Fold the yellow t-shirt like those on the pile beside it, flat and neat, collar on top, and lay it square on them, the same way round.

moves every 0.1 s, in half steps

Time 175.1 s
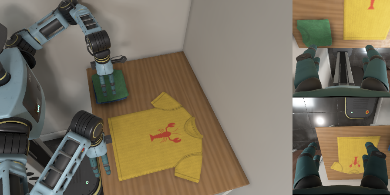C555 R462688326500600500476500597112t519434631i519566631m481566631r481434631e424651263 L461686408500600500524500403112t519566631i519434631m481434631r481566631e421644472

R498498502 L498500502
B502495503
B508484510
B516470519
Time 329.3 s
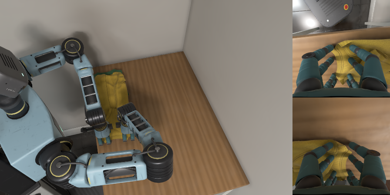C555 R480751378494600505516506401036t518473632i519526631m481527631r481473631e511665312 L453751373503600506485494599037t519527631i519474631m481473631r481526631e423668435

Ri500501500
Lt500501500i500498501
hold
Rt500498501r500500501 Lt500497500i500502501m500504500r500498500
Rr500501501 L498508506t500495500i500504501m500505500r500496501
R498508503i500502501 Lm500505500
R496508505t500498501 L497510508t500495500m500505500r500496500
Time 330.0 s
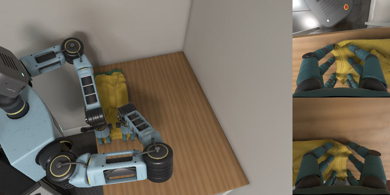C555 R480751378494600505516506401037t518473631i519526630m481527631r481473631e511665312 L453751373503600506485495599034t519524631i519474631m481477631r481524631e423668435

L497510508t500495500i500505500m500505500r500495500
R496508505 L497510508t500495500m500505500r500494500
R496508505t500498500 L499510509t500495500i500501500m500505500
R495508506i500500501 L499510509t500495500m500505500r500495500
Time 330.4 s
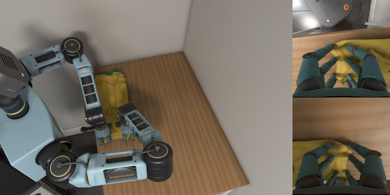C555 R480751378494600505515505401039t518473631i519528631m481527631r481474631e511665313 L453751374503600505485495599031t519520631i519473631m481482631r481519631e423668436

L499510509t500495500m500505500r500494500
R495508506i500498501 L497510508t500495500i500501500m500505500
Ri500497501 L497510508t499500500i500501500m500505500r500494500
R495510506t501499501i500496501r500499500 L497510508t500501500i500501500m500505500r500494500
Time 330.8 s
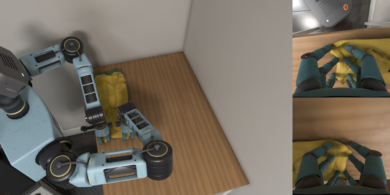C555 R480751379494600504516505401042t518472631i519530631m481527631r481474631e511665314 L453751375503600506485495599030t519517631i519470631m481487631r481514631e422668436

R495510506i500495501 L497510508i500501500m500505500r500494500
R495510506t500500501i500494500 L497508510i500501500m500505500r500494499
R497510508i500492500 Li500501500m500505500r500494500
R496510509i500491499 L497508510i500500501m500505500r500494500
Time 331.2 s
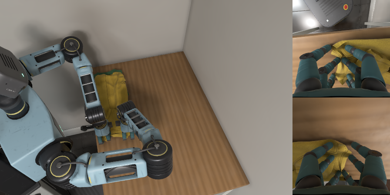C555 R480751380495600504516504401042t519473631i519532632m481527631r481474631e511665315 L453751375503600505484495599032t519516630i519468631m481492632r481509632e422668437

Rt500499500i500490499r500499499 Lm500506499
Ri500490499 L497508508i500501500m500507499r500492499
Ri500491499 Lt500497499i500508499m500510496r500490495
Rr500499500 Lt500482492i500533490m500531480r500469479
